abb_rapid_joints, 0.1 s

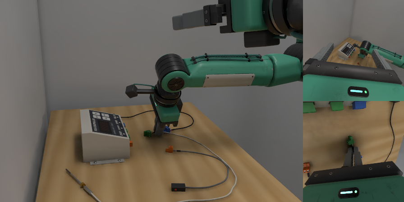R joints 8 -7 0 83 -35 -90 -3, 523 -290 866, 3 -47 -88, 5 -88 47, 5. L joints 5 2 -2 116 70 -75 126, 532 55 1189, 36 -91 -18, -93 -37 0, 110. Torso joints 892. Camera 742 556 1225, -22 -93 -30, -97 23 1
T_ROB_R: MoveAbsJ [8.0,-7.0,-0.1,83.5,-34.7,-90.1,-3.0], vmax, fine, tool0;
T_ROB_R: g_MoveTo 4.7;
T_ROB_L: MoveAbsJ [5.2,1.8,-2.2,115.5,70.1,-74.8,125.9], vmax, fine, tool0;
T_ROB_L: g_MoveTo 110.0;
Set_torso [892.2];

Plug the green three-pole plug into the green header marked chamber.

T_ROB_R: MoveAbsJ [8.0,-6.9,0.0,83.3,-34.6,-89.8,-2.9], vmax, fine, tool0;
T_ROB_R: g_MoveTo 7.5;
T_ROB_L: MoveAbsJ [5.3,1.8,-2.2,115.5,70.1,-74.8,125.9], vmax, fine, tool0;
